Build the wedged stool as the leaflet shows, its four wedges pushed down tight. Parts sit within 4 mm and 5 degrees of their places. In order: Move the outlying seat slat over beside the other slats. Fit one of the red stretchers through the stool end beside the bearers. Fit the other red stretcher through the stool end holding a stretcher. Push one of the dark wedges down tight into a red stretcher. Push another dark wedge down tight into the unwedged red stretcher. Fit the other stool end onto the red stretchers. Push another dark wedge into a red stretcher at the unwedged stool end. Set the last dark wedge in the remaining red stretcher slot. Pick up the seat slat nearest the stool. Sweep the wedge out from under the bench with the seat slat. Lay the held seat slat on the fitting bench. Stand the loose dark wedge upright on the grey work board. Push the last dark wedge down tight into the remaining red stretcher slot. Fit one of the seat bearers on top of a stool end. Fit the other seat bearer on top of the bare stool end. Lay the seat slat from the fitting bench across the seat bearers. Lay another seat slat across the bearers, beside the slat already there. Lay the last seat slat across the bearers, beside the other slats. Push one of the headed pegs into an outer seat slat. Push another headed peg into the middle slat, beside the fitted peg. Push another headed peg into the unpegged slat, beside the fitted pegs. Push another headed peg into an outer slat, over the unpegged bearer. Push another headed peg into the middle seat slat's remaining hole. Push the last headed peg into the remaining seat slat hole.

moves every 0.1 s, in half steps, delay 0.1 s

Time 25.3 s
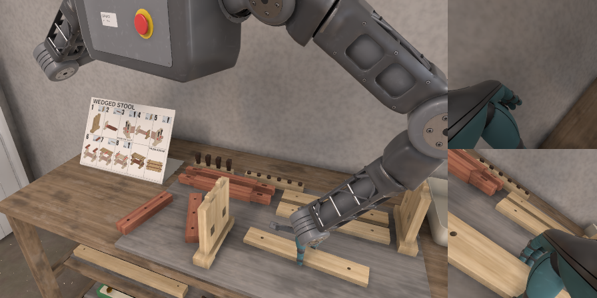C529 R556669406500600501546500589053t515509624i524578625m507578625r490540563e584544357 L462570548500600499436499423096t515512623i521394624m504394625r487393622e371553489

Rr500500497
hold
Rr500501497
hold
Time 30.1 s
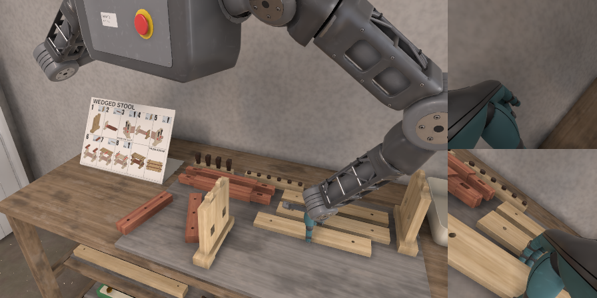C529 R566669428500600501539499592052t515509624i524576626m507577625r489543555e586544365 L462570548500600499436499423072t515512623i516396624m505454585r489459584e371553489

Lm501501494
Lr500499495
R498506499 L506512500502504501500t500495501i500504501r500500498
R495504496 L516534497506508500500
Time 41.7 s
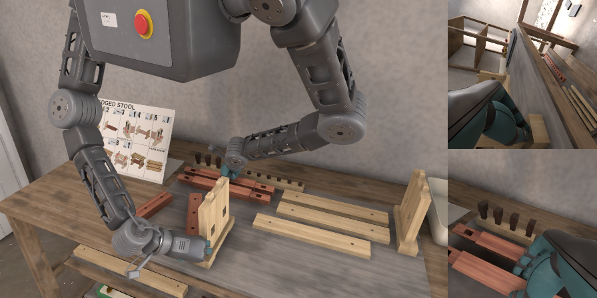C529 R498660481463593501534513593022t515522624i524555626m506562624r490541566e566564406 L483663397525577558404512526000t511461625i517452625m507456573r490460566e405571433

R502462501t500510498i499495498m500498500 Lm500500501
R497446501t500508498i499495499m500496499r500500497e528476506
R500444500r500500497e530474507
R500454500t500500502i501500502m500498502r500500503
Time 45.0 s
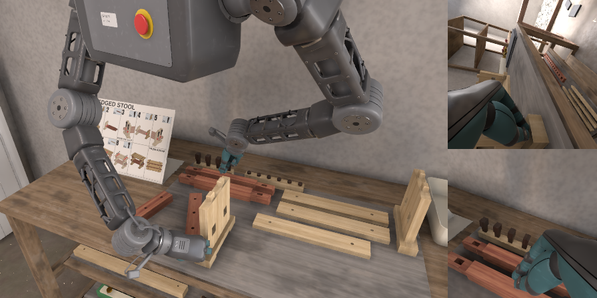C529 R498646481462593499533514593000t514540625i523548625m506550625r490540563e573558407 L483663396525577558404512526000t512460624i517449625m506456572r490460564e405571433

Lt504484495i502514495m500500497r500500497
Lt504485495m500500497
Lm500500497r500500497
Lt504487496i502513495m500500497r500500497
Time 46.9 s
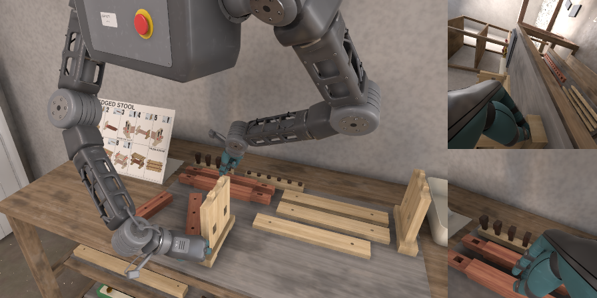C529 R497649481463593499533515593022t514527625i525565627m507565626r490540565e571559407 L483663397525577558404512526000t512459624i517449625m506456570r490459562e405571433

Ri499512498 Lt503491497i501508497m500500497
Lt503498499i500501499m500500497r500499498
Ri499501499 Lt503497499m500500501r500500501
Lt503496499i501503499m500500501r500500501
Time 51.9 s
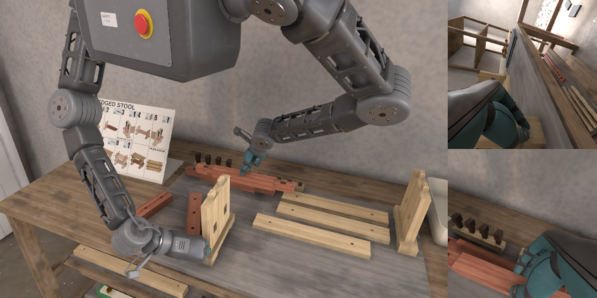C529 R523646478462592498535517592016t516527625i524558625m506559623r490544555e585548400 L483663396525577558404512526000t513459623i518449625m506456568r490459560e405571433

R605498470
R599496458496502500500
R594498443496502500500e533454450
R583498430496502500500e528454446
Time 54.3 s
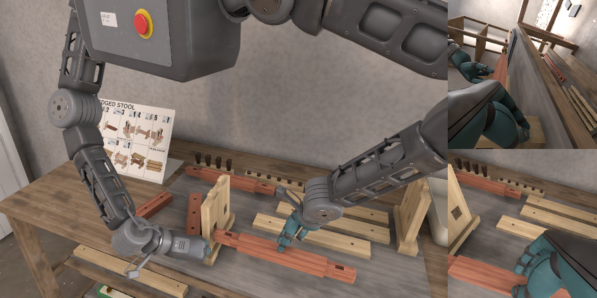C529 R536646392458590488540531586016t514528624i524558625m506561624r490544555e586522340 L483663396525577558404511526000t513459623i518449625m506456568r490459560e405571433

hold
hold
Rt504515496i498492497m499494497
R505508498 L501496503
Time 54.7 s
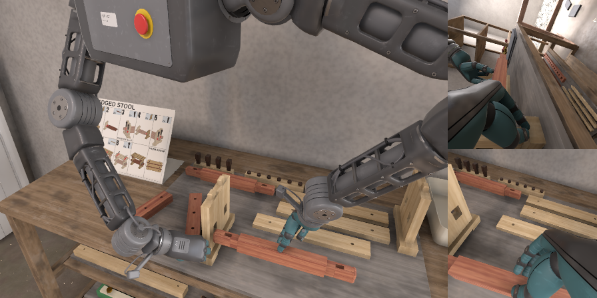C529 R536646392458590488540531586016t514528624i524558625m506561624r490544555e586522340 L483663396525577558404512526000t513459623i518449625m506456568r490459560e405571433

R511524493501504498500 L504490508
R514538490501506496500t501515496i499494498m500493498 L506490513
R517544489502506494500t499505498 L509496516
R517540489500504494500t498495503i501502502m501502503r500497511 L507504515
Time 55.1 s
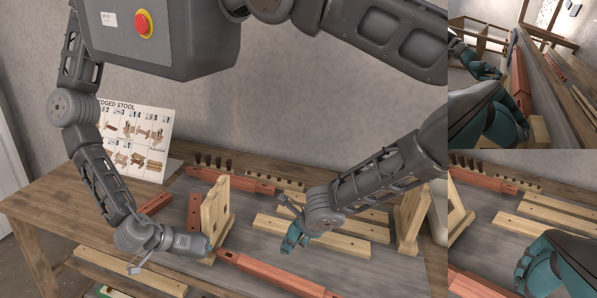C529 R539653391460591490543529585000t517541621i522551623m506555622r490544555e584526341 L484662399525577558404511526000t513459623i518449625m506456568r490459560e403571434

R514532492500504496500t498496503i501501502m500501503 L505508508
R508526495t499497503i501500502m500500503 L501510503
R503516497t499503501i501498501m500497501 L502508501
Rt500505500m500495500 L499508502t502493498i501505498
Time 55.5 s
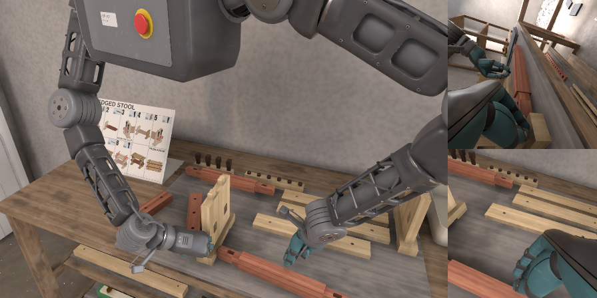C529 R541658389461592490545528584001t515537624i524552626m506555626r490541566e583530341 L485663400525577558404512526000t513460623i518450625m506456568r490459560e404571435

R500498500t500506500m500495500 L500500500t503488497i502510496m500500499r500500499
Rt500504499i499497499m500498499 Lt503486496i502511495m500500497r500499498
Rt501509497i498495498m500496498r500500498 Li501512495r500499497
Rt501513495i498493497m499494497r500500497 Lm500500497
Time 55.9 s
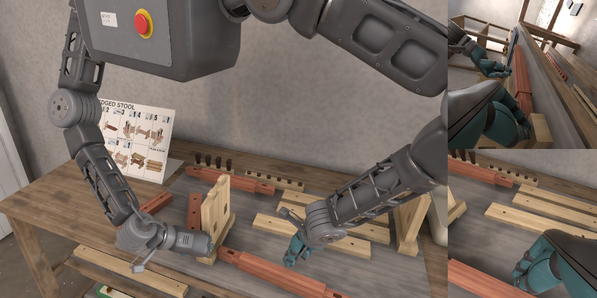C529 R541658389461592490545528584000t515542624i524550626m506551625r490541566e583530341 L485662400525577558404512526000t514457623i521450625m506456566r490458559e404571435

Rt502515494i498492497m499493497r500500497 Lt502488496m500499498r500499498
Rt502513495i498494497m499495497 Lm500499498r500499498
R494498493504498500500t501500499i500505500m501506500r500499500 L496510500
R489498490509498499500t500481501i502522502m501519501r500500502 L496514500499502502500t503487496i498512495
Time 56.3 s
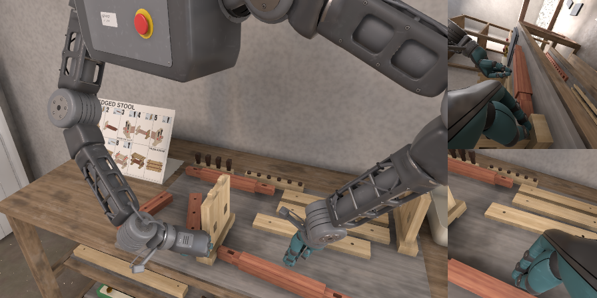C529 R541658389461592491545527585000t515544623i524551625m506551624r490540563e583530341 L485662400526577558404512526000t513457623i521451625m506455563r490457556e404571435

R486498486509498499500t500470501i502525501m501524501r500500503 L494516500
R487498489508498501500i500523499m500524500 L491518501
R487496489508498501500t500484500i498514499
R487496489509496499500m500507500 L494514504
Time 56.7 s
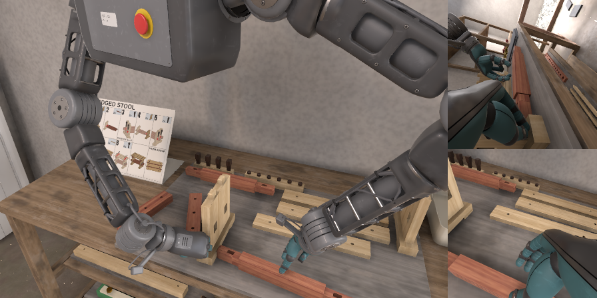C529 R538657387462592496544522587047t515515624i524577626m506578625r490540566e581530339 L485663399526577558404512527000t511457624i518450625m506455563r490457556e404571435

R486498491509496499500 L492514504
R488500491509498499500 L489514500
R488504491506498500500 L488514498
R490512492506498500500 L485514494t505489496i502512495m500500499
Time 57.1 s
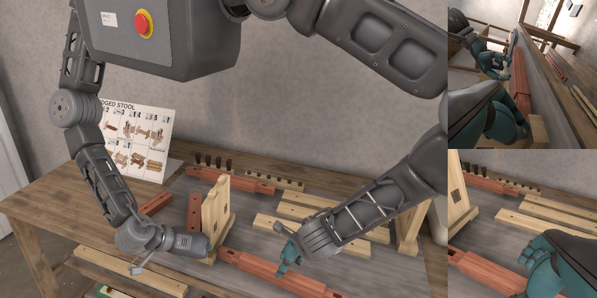C529 R536658385462593501542516589052t515513624i523581626m506581625r490540566e580531338 L484663399526577558404512527000t511456624i517449626m506455563r490457556e404571434

R495520496 L483514494t504498499i501504498r500500499
R497524497 L482512491i501505498m500500501r500501501
R499526497 L484514492m500501503r500501503
R498524499 L485512494t503498499i501506498m500501504r500501504
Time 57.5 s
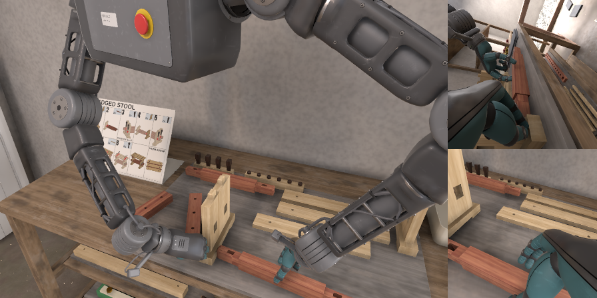C529 R535662385462592503542515590052t515513624i523581626m506581625r490540566e578535339 L483663397526577558404513527000t512457623i517447626m506456564r490458557e404571434

L485512494i502505499m500501504r500501503
R500504500 L489508496t503497499i501505499
Lt503492498i501510497m500500501
Lt504488496i502514494m500499498r500499499
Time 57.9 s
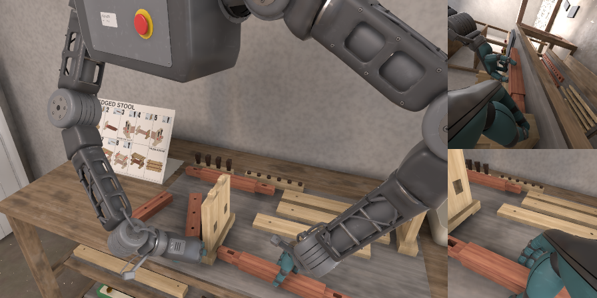C529 R535664385462592503542515590052t515513624i523581626m506581625r490540566e578536339 L480664397525577558404511527000t512458623i518449626m506456567r490459560e404571433

Lt504487496r500499498
Li501512495m500500497r500499497
Rt500506500i500495500m500495500 L503496499t504488496i498511495m500499497
R499502502498502499500 L504488501
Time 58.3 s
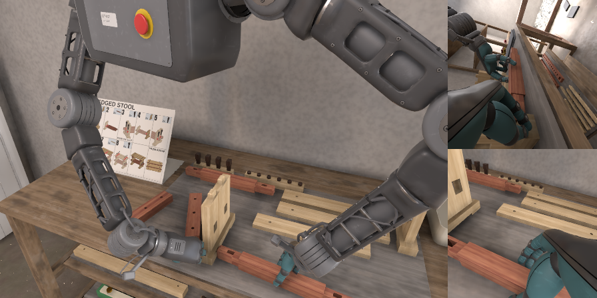C529 R535664385462593503542515590050t515514624i523580626m506580625r490540566e578536339 L481664396525578558404511527000t512455623i521450625m506456564r490457557e404571433

R499504502i500494500m500495500 L507482505t503495498i498507497m500499498r500499498
Rt500504500i500493499m500495500 L514486514t503498500i498503499m500500501r500499500
R500502500t500504500i500493499m500495500 L521494518t503498499i499503499m500501502r500501502
Rt500504500i500494500m500495500 L519504518t503498499m500501504r500502503
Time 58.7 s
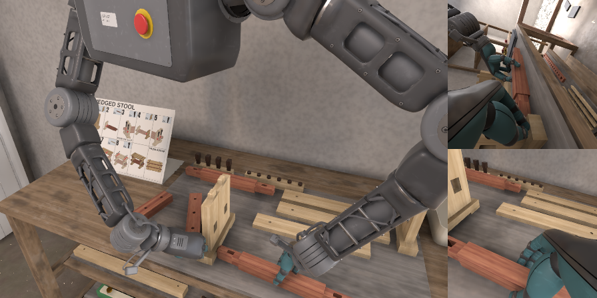C529 R535665385462593502543515589036t515520624i523571625m506573625r490540566e578537339 L483661399525578558404511527000t511457624i517449626m506455564r490457557e402571435

Rt500504500i500496500m500495500 L509510510i501504499r500502503
Rt500504500i500496500m500495500 L503512503i501503499m500500503
Rt500505500i501500500m500495500 L502512501t503497499r500500502
Rt500505500m500494500 Lt504493498i502509497
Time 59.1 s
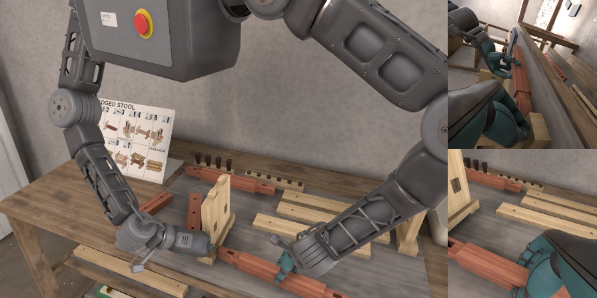C529 R535665385462593502543515589028t515524625i524568626m506567626r490540566e578537339 L485663400526577558404512527000t511460624i518451625m506456567r490459560e404571435

Rt500505499i500497499m500498499 Lt504489497i502510496r500499500
Rt501511497i499494499m500496498r500500497 L496510500499500502500t504487496i501511495m500500498r500499498
Rt501517495i499492498m499494497 Lt504485495i500512494m500500497
Rr500500497 L492514499t504484495i500513494r500499497
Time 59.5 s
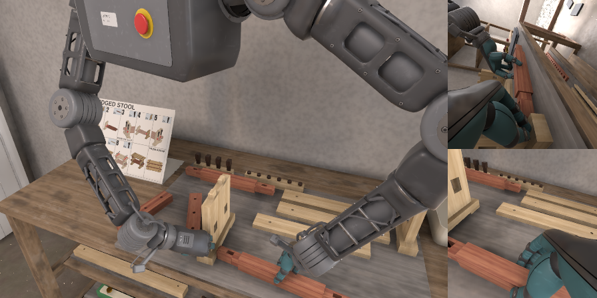C529 R535665385462593502543515589026t515525624i524566625m506567625r490541564e578537339 L485663400526577558404512526000t511460624i519453624m506456566r490458559e404571435

Rt501516496i499492498m499492497r500500497 Lt505485495m500500497
Lt506485495
R502498501m500492497r500500497 Lr500500499
R503490499r500500497 Lm500499499
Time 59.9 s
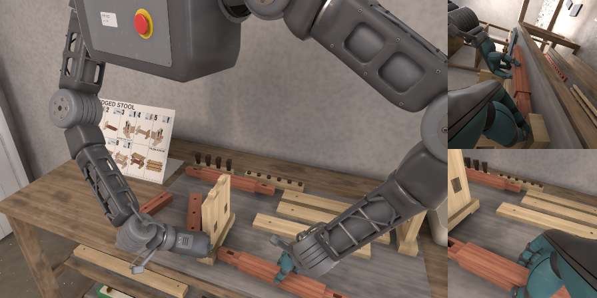C529 R535665385462593502543515589025t515526624i524566625m506567625r490541561e578537339 L485663400526577558404512526000t510459624i517453624m506456563r490457557e404571435

R504484500
R504480500r500501497
R506476500
R509470499
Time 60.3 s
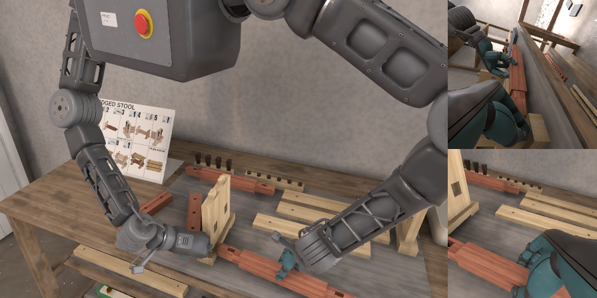C529 R536661384462593502543515589025t515526624i524566625m506567625r490541557e579533338 L485663400526577558404512526000t510459624i517453624m506455563r490457556e404571435

R511464500r500501499
R513452499
R515446499
R515452499
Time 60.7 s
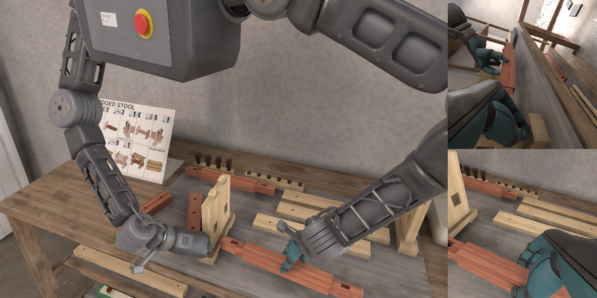C529 R539650384463593502543515589025t515526624i524566625m506567625r490542556e582524336 L485663400526577558404512526000t510459624i517453624m506455563r490457556e404571435

R509464499
R504480500
hold
hold
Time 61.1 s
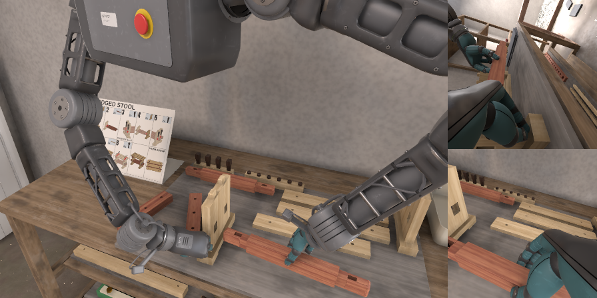C529 R540647384462593502543515589025t515526624i524566625m506567625r490542556e583520335 L485663400526577558404512526000t510459624i517453624m506455563r490457556e404571435

hold
R511496517501492498500
R519494535501486496500
R516494549502482494500
R503498550502484494500
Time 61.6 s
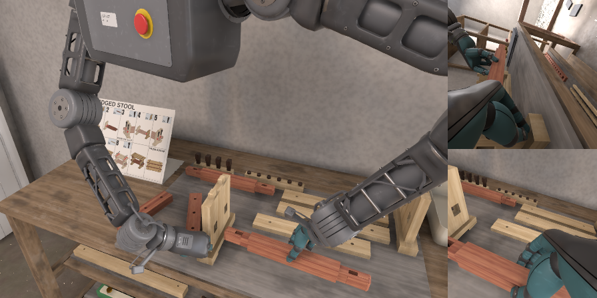C529 R542646389464593500537514592025t515526624i524566625m506567625r490542556e583520336 L485663400526577558404512526000t510459624i517453624m506455563r490457556e404571435

R484502539501490496500
R474502524
R478502509
hold
